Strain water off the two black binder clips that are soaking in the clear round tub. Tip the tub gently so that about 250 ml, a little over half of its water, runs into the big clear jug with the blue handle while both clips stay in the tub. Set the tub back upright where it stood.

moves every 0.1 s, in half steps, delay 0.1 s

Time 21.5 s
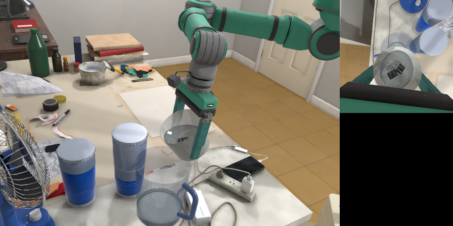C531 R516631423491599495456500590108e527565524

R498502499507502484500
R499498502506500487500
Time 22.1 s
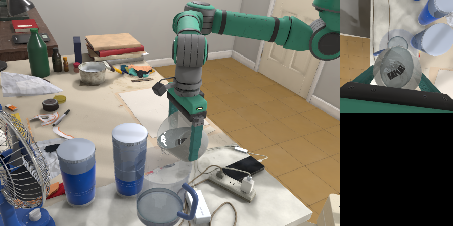C531 R516632423504600502456500590108e526566518

R500496500503500493500
R499496502503500493500
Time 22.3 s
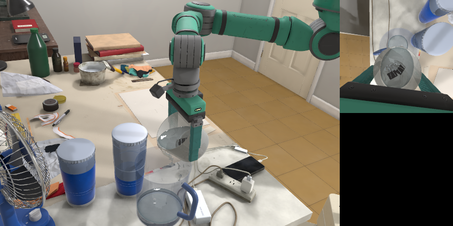C531 R516632423507600504456500590108e526566516

R500496500503500493500
R500496500503500493500
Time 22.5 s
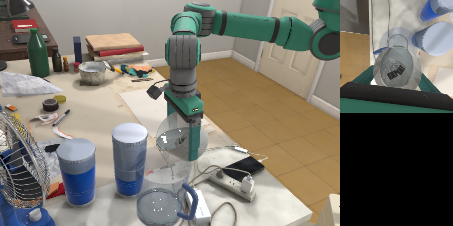C531 R516632423510599505456500590108e526566515

R498498499503500493500
R498498499503500493500
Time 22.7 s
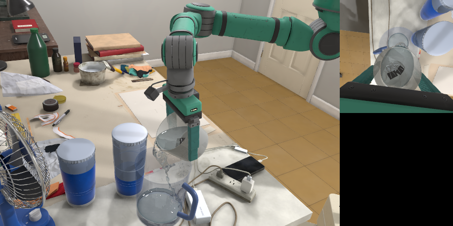C531 R516632423513599506456500590108e526567514

R498498499505500494500
R498498499504500495500
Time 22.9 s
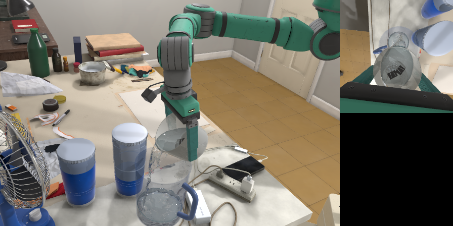C531 R515632423516598508456500590108e526567512

R498498499502500495500
R498498499502500495500
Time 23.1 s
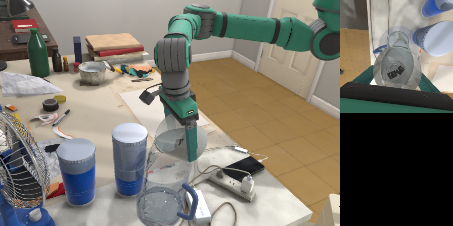C531 R515632423518598509456500590108e525567511

R496498498502500495500
R498498499502500495500e499494487
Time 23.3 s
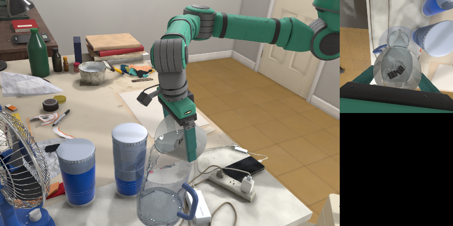C531 R515632423520597510456500590108e525567510

R498498499502500495500e501486487
R498498499502500495500e501482487
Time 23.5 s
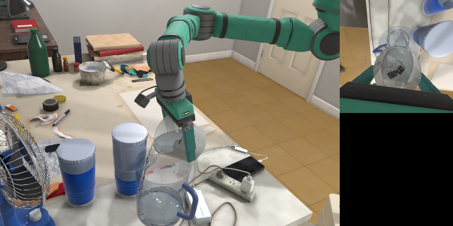C531 R515632423522597511456500590108e525567508

R496498498502500495500e501484487
R496498498502500495500e501490487
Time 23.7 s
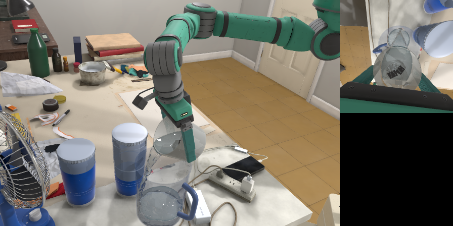C531 R515632423524596512456500590108e525565507

R498498499502500495500
R498500499502500496500
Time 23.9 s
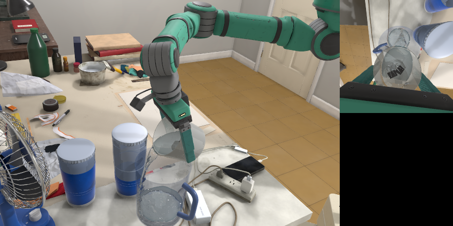C531 R514632422526596513456500590108e525564506

R498500499502500496500
R498500499502500496500
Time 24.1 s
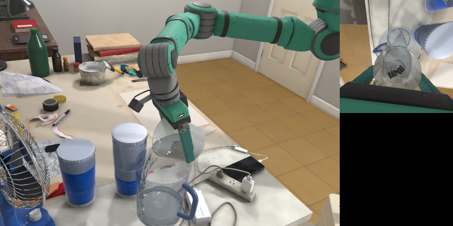C531 R514632422528595513456500590108e525564505

R498498499503500497500
R498498499503500497500e500494489
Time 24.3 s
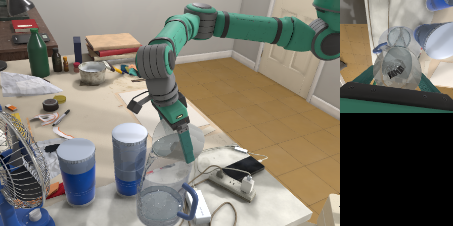C531 R514633422529595514456500590108e525565504

R498498499502500496500e501486492
Re502482495
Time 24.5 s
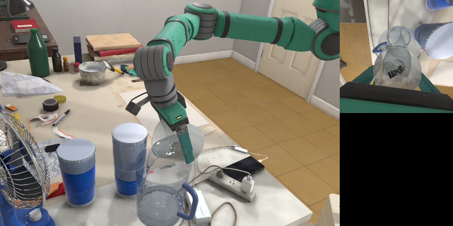C531 R514633422530594515456500590108e525565502

R498500499e502484496
Re502490496
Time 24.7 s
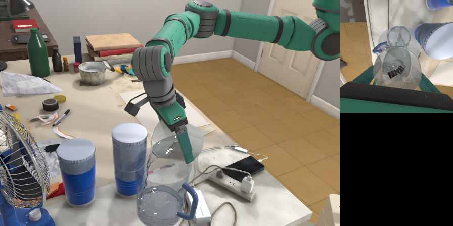C531 R514633422531594515456500590108e525563502

hold
R500498500497500507500
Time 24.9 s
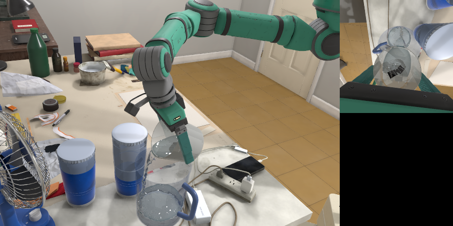C531 R514633422531594515456500590108e526562501

R500500500491500516500
R501498503488500523500
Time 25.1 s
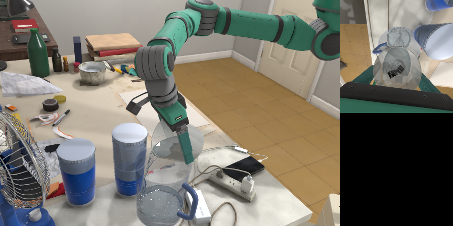C531 R514633422527595514456500590108e526561503

R503496503485500528500
R507494503485500528500
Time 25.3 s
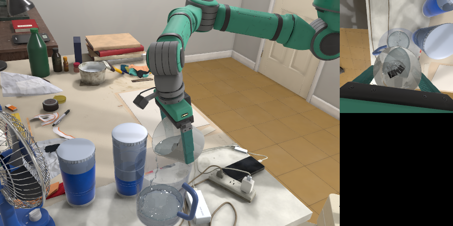C531 R514633422517598509456500590108e526559508

R507494503488500523500
R505494502491500516500
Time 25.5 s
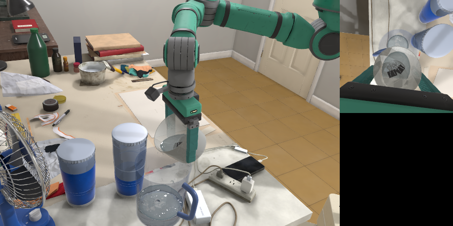C531 R515633422507600503456500590108e527557514

R502496501495500511500
R502498501498500505500
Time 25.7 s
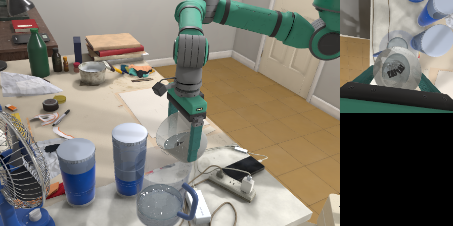C531 R515632423501600500456500590108e527555518

hold
hold
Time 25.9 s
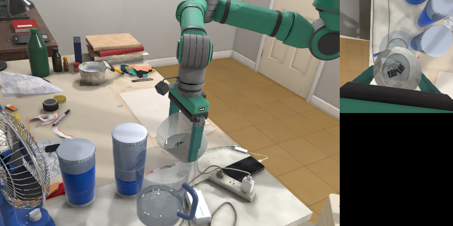C531 R515632423499600500456500590108e527555519

hold
hold
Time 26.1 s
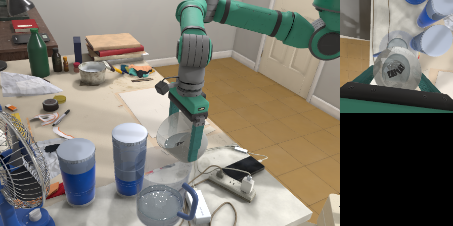C531 R515632423499600500456500590108e527555519

hold
hold
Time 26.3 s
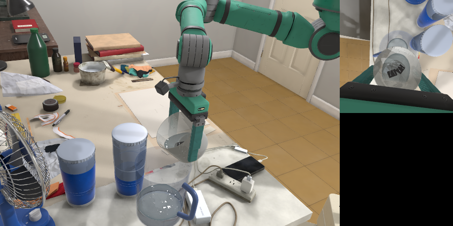C531 R515632423499600500456500590108e527555519

R498486505
R496474514498500504500
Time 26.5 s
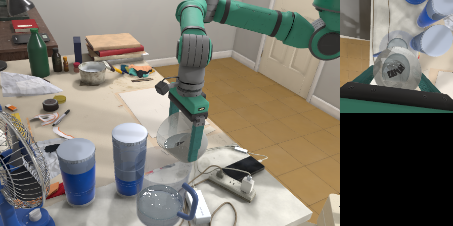C531 R515632423499600500456500590108e527555519

R491470531496500509500
R484470550493500515500
